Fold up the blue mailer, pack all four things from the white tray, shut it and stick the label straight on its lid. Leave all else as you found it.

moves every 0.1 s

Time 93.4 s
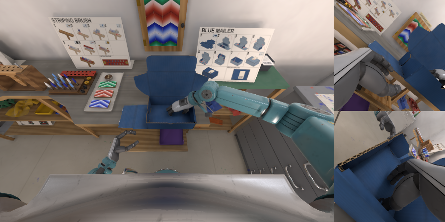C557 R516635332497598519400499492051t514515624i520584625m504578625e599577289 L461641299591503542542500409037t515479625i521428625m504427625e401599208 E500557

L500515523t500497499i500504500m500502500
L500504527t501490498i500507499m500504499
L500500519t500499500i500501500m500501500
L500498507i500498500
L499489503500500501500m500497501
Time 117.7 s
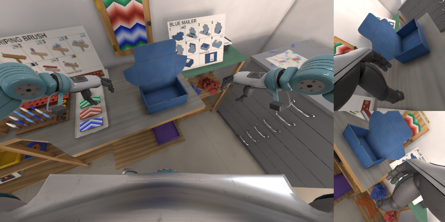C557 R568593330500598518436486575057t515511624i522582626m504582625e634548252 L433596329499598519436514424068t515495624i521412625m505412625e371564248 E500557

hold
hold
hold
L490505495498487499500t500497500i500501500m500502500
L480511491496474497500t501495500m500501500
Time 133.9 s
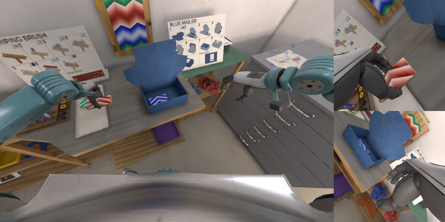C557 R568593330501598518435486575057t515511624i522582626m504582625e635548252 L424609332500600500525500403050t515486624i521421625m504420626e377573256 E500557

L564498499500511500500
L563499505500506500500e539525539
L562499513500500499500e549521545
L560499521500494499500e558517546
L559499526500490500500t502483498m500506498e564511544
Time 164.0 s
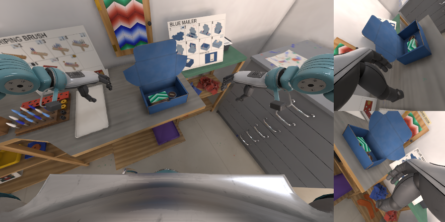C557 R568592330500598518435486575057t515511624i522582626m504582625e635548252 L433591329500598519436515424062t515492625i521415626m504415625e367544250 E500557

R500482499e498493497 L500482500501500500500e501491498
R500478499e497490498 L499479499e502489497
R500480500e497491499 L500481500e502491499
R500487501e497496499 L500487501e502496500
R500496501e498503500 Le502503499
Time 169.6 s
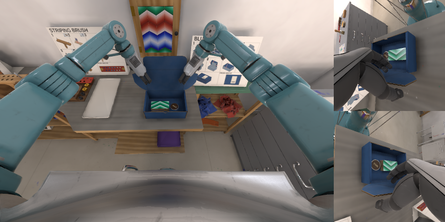C557 R530606371499591541428528436060t515509624i522584626m504584625e575560307 L467606370499591541428471563059t515490625i521416626m504416625e423559305 E500557

R500498497500509504500t500505500i500496500m500495501 L499498497500488495500t500496500i500504500m500505500e482504494
R500497494500518508500t500505500m500495500e526511490 L499497493500478491500t500495500i500505500
R499497493500522510500t500504500i500496500m500494500 L499497491500476489500t500496500i500505500m500505500
R500497492500523510500t500504500i500495500m500494500 L500497492500477489500t500496500i500505500m500505500
R499497493500525512500t500499500i500494500 L502497492500475488500t500501500i500505500m500505500
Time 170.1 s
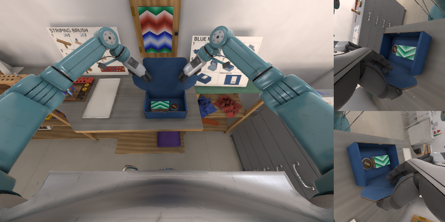C557 R529605368500591541409517462049t514515624i522579626m505579626e586566302 L467605367499591540408483535048t515485625i521422626m505422625e411564299 E500557

R497496493500528513500i500494499m500494499 L504496492501472487500i500506500m499505500
R495496492500529514500i500494500m499493499 L506496492501471486500i500506500m499505500
R493496492500529514500i500494500m499494499 L507497493500471486500i500506500m499505500
R491497494500528513500m499494500 L509497494500473487500i500506500m500506500
R490498496500524511500i500494500m499495500 L509498496500476489500i500506500m500506500
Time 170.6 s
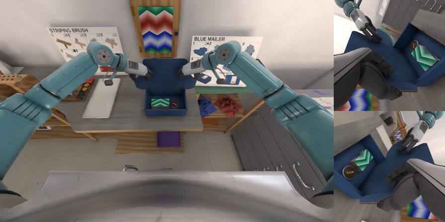C557 R526603364500591541401494512043t513513624i521570626m505570625e597575292 L470603363499591541402506484042t513488624i521431626m504430626e400572290 E500557

R491498497500517508500i500494500m499495500 L509499497500483492500i500506500m500506500
R492499498500510505500i500494500m499495500 L508499498500491495500i500506500m500505500
R493500498500503502500i500494500m500495500 L507501498i500506500m500505500
R494501498500498500500i500494500m500495500 L506502498500502501500i500506500m500505500
R496501498500496498500i500494500m500495500 L504501498500504502500i500507500m500506500
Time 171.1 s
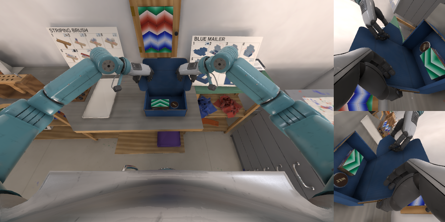C557 R523603363499591541404487527036t514511624i522561626m504562625e597578291 L474603362499591540406513469035t514489624i521440626m505438626e400574288 E500557

R498501499500496498500i500494500m500495500 L501500499500504502500i500507500m500506500
R500501499500495498500i500493500m500495500 L500501499500505502500i500507500m500506500
R501501498500494498500i500493500m500495500 L499501499500506503500i500505499m500506500
R502501498500496498500m500495500 L499500499m500506500
Rt501502500m500495500 L499500499t501489499i500505498m500501499
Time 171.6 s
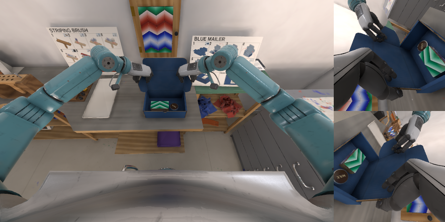C557 R523603362499591541402490518027t514511624i522552626m504554625e596576291 L474603361499591541403509477026t514489625i521450625m504447626e401573289 E500557

Rt501511499i499495498m500499499 L500500499t502483498i499508497m500502498
R499500500t502517498i499492496m500499498 Lt502478497i499511496m500502497
R498500500t502522497i499489495m500498497 L502500500
R497500499 L503500499t501484497i499508497m500506499
R498501496502500500500t502516497i499494498m500495499 L502501497502500500500t501488498
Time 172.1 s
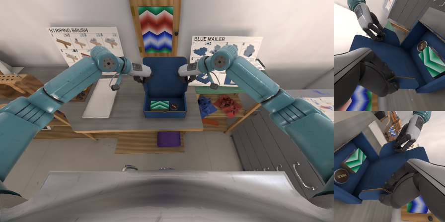C557 R522604362499591541402491518004t515526623i521540621m504550623e596576291 L474604361499591541403509477003t515473623i520459622m504451623e401573289 E500557

R498502493504500500500i499496499m500495500 L502503493504500500500m500505499
R499505488507500500500t501511498i499495498m500495500 L501506488507500500500t501487497m500505499
R500508485510500500500t501513497m500494500 L500509484510500500500t502486496i500506497m500505499
R500512482512500500500t501515497 L500512482512500500500
R500514481513500500500 L501514481513500500500
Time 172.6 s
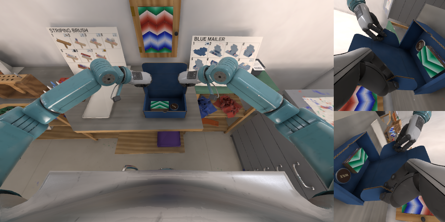C557 R522606356499584554402488517000t515528623i522540622m504544624e601581285 L475607355499584554403512479000t515472623i518459622m504455624e396578282 E500557

R500517481514500501500t502516496 L500516481513500500500
R500518482514500501500m501496498 L500518482513500500500
R501520484513500500500t503515496 L500519483514500500500
R500521485513501500500 L500520484514500500500
R500522487514501500500 L500521486513500500500
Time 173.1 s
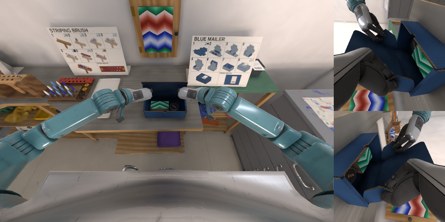C557 R522614347499568573402484513000t514528624i522540622m504544624e605592270 L475615346499568573403517483000t515472623i518459622m504456624e393588268 E500557

R500522488514500501500 L500521488513499500500
R501523490513500501500 L501521489513499500500
R501523492512500500500 L501521491513500500500
R500520494511500500500 L500518494511500500500
R500517496508500500500 L500515496509500500500
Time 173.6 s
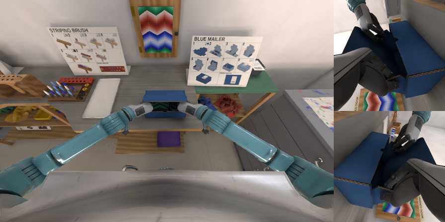C557 R522624343498549587402480509000t514528624i522540622m504544624e602602254 L475624342499549587403520487000t515472623i518459622m504456624e397599252 E500557

R501511498504500500500t505515496i498495497 L500510497
hold
R500503500500501500500 L500501500
hold
hold
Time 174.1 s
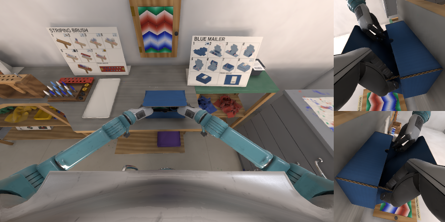C557 R522626342498545589402480508000t514529624i518541622m504544624e600604250 L475627341499545589403520488000t514471623i518459622m504456624e399602248 E500557

R503502500t504511497i501496498m501497498 L498500500t502490498i501506497m501502499
R505502500t501504499i501498499m500499499 L495500500t501496499i501502499m500501500
R507501500t500499500i500501500m499500500 L494500500t500501500i500499500m500499500
R508501501t500498500m500500499 L493500501500499501500i499499500
R509502501t500496500i499500499m500500499 L491500501500499501500t500503500i499499500m500500499
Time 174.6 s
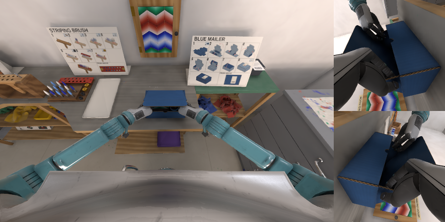C557 R524626342498545589402479508004t514529623i518545623m503549626e602603250 L474626341499546589403521488004t514472623i519455623m503451626e398601248 E500557

R509501500t500496500i500499498m501499498 L491500500t500504500i499500499m500501498
R508496491t500494501i499509501m500505499 L493495491t500506500i499493499m500493500
R507490482t501491501i499519500m501515498 L495489481t501509501i500483500m500488497
R506487476t501487501i501523500m501519498 L496487476t501513501i502475499m501478497
R505488476t501484500i502525498m501529497 L495487476t501516501i503470499m501475497
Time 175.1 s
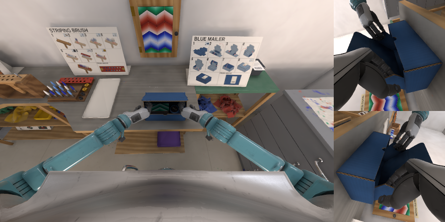C557 R526623335498546589402480508032t514518624i517564624m504565625e606601244 L471623334498546589403520488031t515482624i517437624m503436624e394599242 E500557

R516490483t501483500i503521500m501522499 L484489482t500518500i503477500m501479500
R530492490t501483500i503519501m500518500 L470492489t500516500i502482501m501482501
R539493493t501484500i502515502m500512501 L462494493t500518499i501486502m500484502
R540493497498500500500t500491500m500507501 L461492496498499499500t500515498i501485501m500483501
R530489513487503502500t500498500 L475481507489494495500i500491501
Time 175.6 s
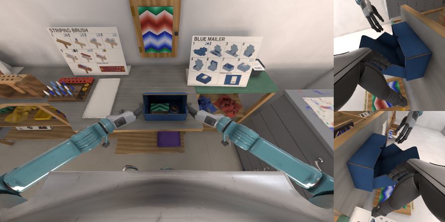C557 R542618329498547588402480508085t515494625i521593625m504593625e619590237 L456618327498547588403521487089t515508624i521404626m504404626e382588234 E500557

R518485529476506504500t500503500e519468546 L490471520479489491500t500504499i500496500
R514485536470506505500t500504500e510470553 L497467526473487489500i500498500
R513485534468506505500t500504500 L498468524472487489500t500499501m500499500
R510486534469506506500 L498466522472487488500t500497501
R504491539470506508500 L499465525471486487500t500496501
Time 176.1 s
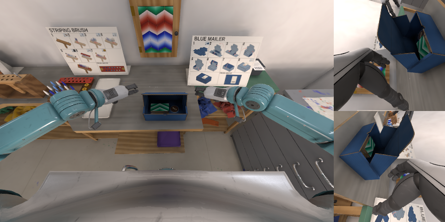C557 R550612345501584554406482530080t515499625i521594625m504594625e623575263 L453602338494582557414525455096t515512623i521398625m504398625e378576256 E500557

R492501544473506510500 L508468528472484488500e522494553
R479514548478506512500 L524476529476481490500
R472523549482507513500 L539485528480478492500
R471526547485507512500 L549491527484476495500
R474523540488506510500 L554495527486475497500
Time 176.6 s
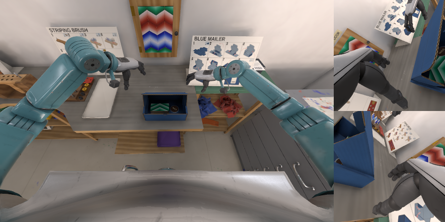C557 R539620368485598517415479548080t515499625i521594625m504594625e600579287 L467592351497599516442512419096t515508624i521398625m504398625e400577286 E500557

R485514522494504506500 L558496528487474497500
R496505506 L559498526488475498500
L557504517491481499500
L551511509495488499500
L545517502
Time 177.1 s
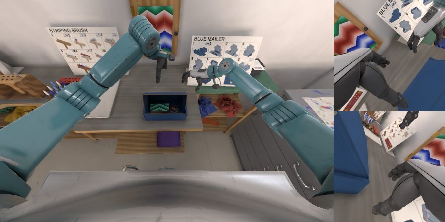C557 R535623374481597512417477552080t515499625i521594625m504594625e592579292 L497593361498600494476494403095t515508624i521398625m504398625e436572303 E500557

L537517498
L521511497501500500500
R500500500
hold
L499501501
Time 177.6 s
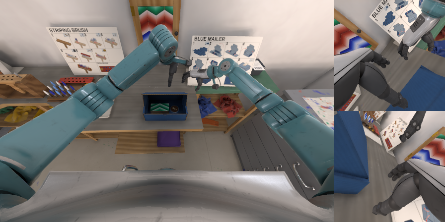C557 R535623374481597512417477552080t515499625i521594625m504594625e592579292 L507597360499600495477495403096t515508624i521398625m504398625e444573303 E500557

hold
hold
hold
R499500500
L499500500
hold
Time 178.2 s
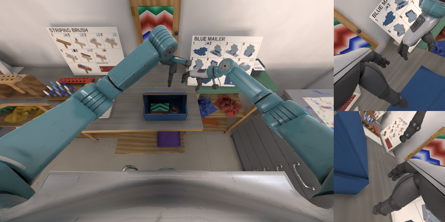C557 R535623374481597512417477552080t515499625i521594625m504594625e592580292 L507597361499600495477495403096t515508624i521398625m504398625e444573303 E500557

hold
L501508492
L501517486
R500500499 L500523489
L500523495e495510495
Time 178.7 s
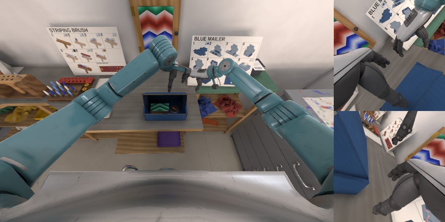C557 R535623374481597512417477552080t515499625i521594625m504594625e592580292 L507603357499600495477495403096t515508624i521398625m504398625e442578300 E500557

R500500500 L501524499
L500526500
L500525500
L500525500
L500524500
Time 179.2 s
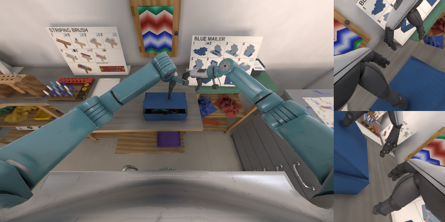C557 R535623373481597512417477552080t515499625i521594625m504594625e593580292 L507616357499600494477494403096t515509624i521398625m504398625e441582297 E500557

R498502499 L500524500t501499500
R491510495 L500522499
R482518490 L502519495
R478522487 L506512482t501497501
R479522487 L511503470502500499500t501497501
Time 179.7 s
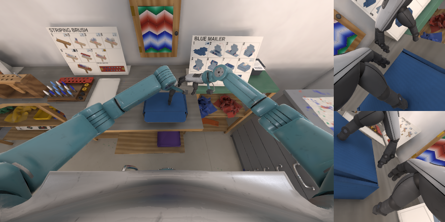C557 R530628370481597512417477552080t515499625i521594625m504594625e591583290 L508626355498600494477494403096t514509623i521398625m504398625e442587294 E500557

R485518488 L512499464t502498500
R491514489 L512498463e498509491
R497511491 L511498464501500500500t502498500
R500510492 L510499465t502498500
R500507495 L507501468502500499500t502498501
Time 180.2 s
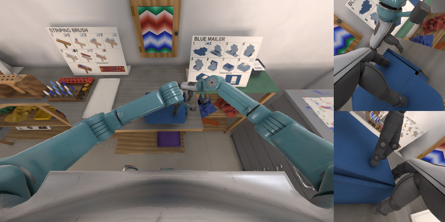C557 R524637364481597512417477552080t515499625i521594625m504594625e590588287 L514625334499600497477497403092t516505624i521398625m504398625e441593289 E500557

R500505498 L504503474506500498500
R500504500 L500510484517500497500t501500500
R500504500i501500500 L498516494526500494500
R500504500 L498517501529500493500e478515480
R500504500 L498516506527500494500t500499500e483511484
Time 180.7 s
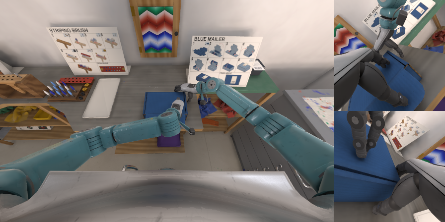C557 R524640364481597512417477552080t515499625i521594625m504594625e589588287 L515630329507595529478530407094t517507624i521398625m504398625e434601280 E500557

R500504500 L498511507517500496500t499497501
R500504500 L499506503507500498500
R500505499 L499504493505500499500
R500505499 L498504485508500499500t500498500
Ri501498500 L498504482509500498500
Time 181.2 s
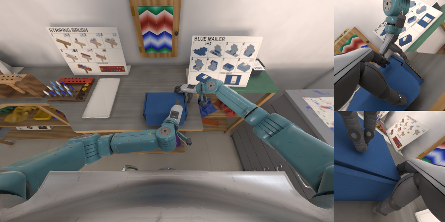C557 R524641364481597512418477552081t515499625i521596625m504594625e589589286 L515632328511589545480546414091t516504624i521398625m504398625e431604275 E500557

R500502499500500499500 L499503483509500498500
L499502490
Ri501498501
L500500501501500500500t500501500
Lt499504500
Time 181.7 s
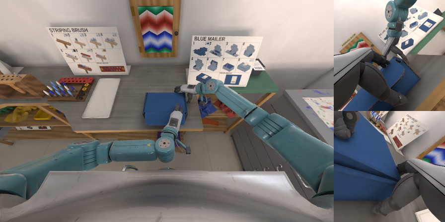C557 R524641364481597512418477552080t515499625i521595625m504594625e589589286 L515632322513584553481555419091t516504624i521398625m504398625e430606271 E500557

Lt499504500
R500501499 L500499501t499503500
R500499499 L500494503498500500500
R501496498 L499488506496500501500t500501500
R501494499 L499485507498500501500e499493510
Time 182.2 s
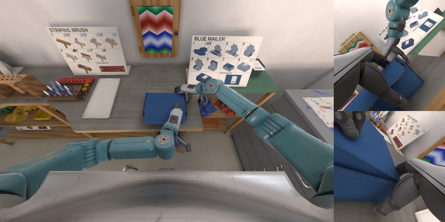C557 R525640363481598512418478552080t515499625i521593626m504594625e589589286 L515629324512585551480552417096t515509624i521398625m504398625e430605272 E500557

R500493500i500499500 L500486508502500500500e499494509
R500493499 L500488510504500499500
R500493499 L499489512503500499500t500498501
R500493499i501500500 L499490514
R500493498 L499492516
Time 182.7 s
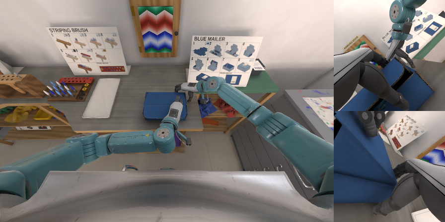C557 R525637363482598512418478553080t515499625i520594625m504594625e591588286 L515623329513583554481556419096t516512623i521398625m504398625e430603276 E500557

L500493518498500501500t499495501
Ri502499500 L500494518496500501500t499495501
L500496519493500501500i500502500m500502500
L500500520491500502500t499495502i500504501m500503500e504489515
Ri503498500 L500503520490500503500t499494502
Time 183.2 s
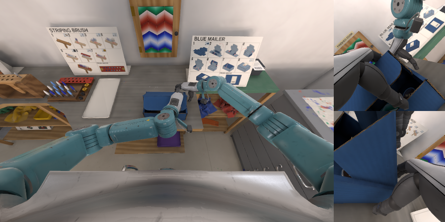C557 R525637363482598512418478553080t515499625i520595625m504594625e591587286 L515620337511588546479547414096t516511623i521395624m504398625e432599282 E500557

L500506519490500503500t500495502
Ri503497501 L499508512t500495502i500505502m500502501
R498499498 L499508505t499492502
Ri504496501 L498505494499500501500t499487504i500508503
L499499484500500500500t499485504i500510503m500503500
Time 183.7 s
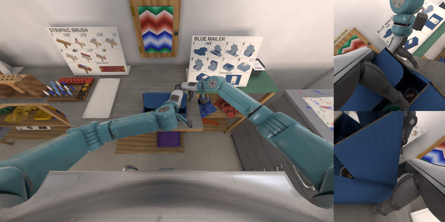C557 R525636363482598512418478553080t515499625i522594626m504594625e591587286 L515620339510590541479543412096t516512623i521395624m504398625e433597284 E500557

L499493478498500501500i500511503m500504500
Ri499501500 L500486477494500502500i500508502m500504500
Ri498502500 L502479480489500503500t500497500i500505501e510493509
Ri498502500 L502474485485500504500t501501500i499501500m500500501
L502470492485500504500t501503499i499500500m500499500
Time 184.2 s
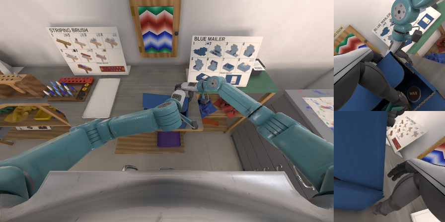C557 R525636363481598512418478552080t515499625i522594626m504594625e591588286 L515611328507596526477527406092t515507625i521399626m504400626e436596286 E500557

L502472500487500503500t501503499i500499500m500499500
L501483503492500502500t500499500i500502500m500502499
L500494502t499502500i501498500m500498500
hold
Lm500497500
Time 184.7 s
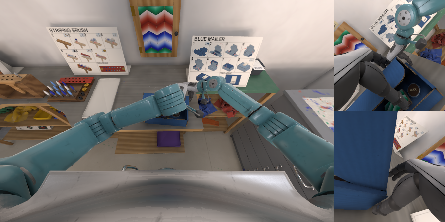C557 R525636363481598512418478552080t515499625i522594626m504594625e591588286 L515604328504599517477517404096t515510624i521398625m504399626e441592290 E500557

hold
hold
L500501501
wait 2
R504500493500503500500 L500498497505502499500t500499500
R507500486500506500500 L500495495509504498500
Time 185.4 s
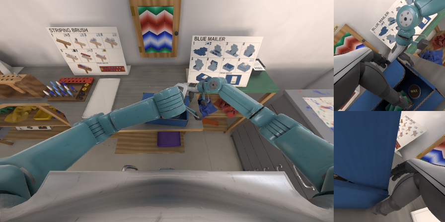C557 R525636362482598512418478553080t515499625i522594626m504594625e593588285 L515604328505598519476520405096t515509624i521397625m504398625e440593289 E500557

R508500482500507500500 L500494492511505497500
R507500483500506500500 L500494493510505496500
R504501488 L499491493509504497500
R501501492 L499487494507503498500
L500482495505502499500
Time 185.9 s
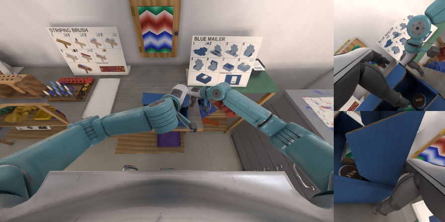C557 R528636354483597514423478560080t515499625i522594626m504594625e600590278 L515599325512593535470537412096t515508624i521397625m504398625e435594288 E500557

R500500498 L500479497e504492509
L500476501497500501500e510488513
R500500500 L501477505494500501500e513486513
L501485504496500501500
hold
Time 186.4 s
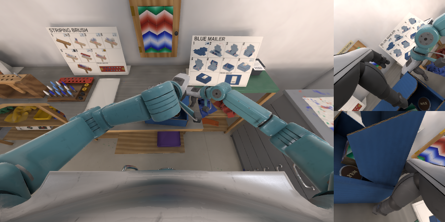C557 R528636354483598514423478560080t515499625i521594626m504594625e600589278 L515588325512594532469534411096t515508624i521397625m504398625e439588293 E500557

hold
hold
L502505515493500503500t500495500i500504500m500503500
L504510527486499505500t500490500i500509500m500508500
L503511524489499503500t500486500i500512500m500512500
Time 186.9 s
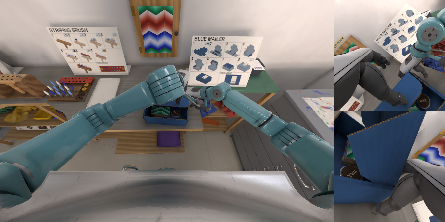C557 R528636354483598514423478560080t515499625i521594626m504594625e600590278 L516591332507598520469522407083t515501624i521404625m504403625e441586294 E500557

L501511511t500487500i500511500m500512500
L498515498t500493500i500505500m500510500
L497520489t500496500i500505500m500505500
L498524485t500496500i500501500m501500500
L499526485t500491500i500505500m500501500
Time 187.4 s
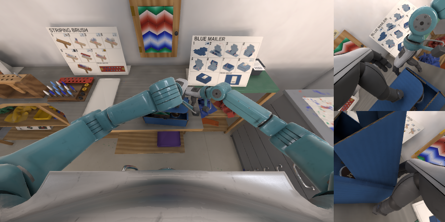C557 R528636354483597514423478560080t515499625i521594626m504594625e600590278 L516601329507598519469521407063t515491624i521413625m504413625e439591291 E500557

L498525489501500500500t500487500i500507500m500503500
L498523492502500500500i500507500
L498518495508500497500t500505500i500499500m500501500e485509489
L498513498514500495500t500510500
L499510503511500496500t499511500
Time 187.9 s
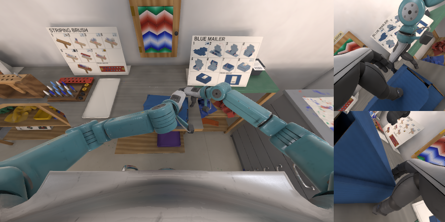C557 R528636354483597514423478560080t515499625i521594626m504594625e600590278 L515610326510595530470532410057t516488624i521417626m504416625e433597284 E500557

Ri499500500 L500510508t499507500
L501509512498500501500
L501508513494500502500t499499500
L501509512493500502500t499495500
L501512510494500502500t499492500
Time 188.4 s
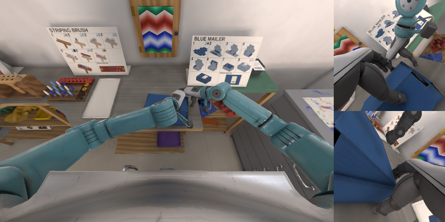C557 R528636354483598514423478560081t515499625i519596625m504594625e600589278 L515616331509596525469527409070t516500624i521416625m504416625e433596285 E500557

Ri502498500 L501512507496500502500t498490500
Ri503497500 L500510505497500501500t498488500
Ri503496500 L500509502501500500500t498486500
L499509500505500499500t498485500
Ri504496501 L498509498508500498500t498484500
